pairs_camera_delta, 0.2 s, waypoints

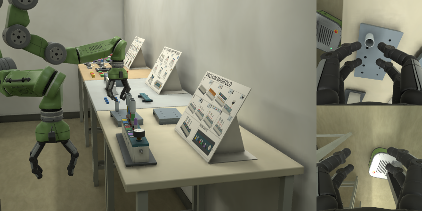R -294 184 1150, -1 97 23, -97 5 -24, 68, tips 18 -42 146, 18 42 146, -18 42 146, -18 -42 147. L -197 -40 1989, -1 97 23, 89 -10 44, 30, tips 18 23 147, 18 -23 147, -18 -22 146, -18 22 147. Base. Camera 1384, 0 -97 -23

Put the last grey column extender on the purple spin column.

R: position x=+0 y=+1 z=+0 grip=+1 thumb thumb_x=+0 thumb_y=+0 thumb_z=+0 index index_x=+0 index_y=+1 index_z=+0 middle middle_x=+0 middle_y=+0 middle_z=+0 ring ring_x=+0 ring_y=-1 ring_z=+0 | L: position x=+0 y=+15 z=+4 rotation rx=+0.1 ry=-0.3 rz=-0.1 grip=+1 thumb thumb_x=+0 thumb_y=+0 thumb_z=+0 index index_x=+0 index_y=+0 index_z=+0 middle middle_x=+0 middle_y=+0 middle_z=+0 ring ring_x=+0 ring_y=-1 ring_z=+0 | base forward=+0 left=+0 turn_left=+0.0
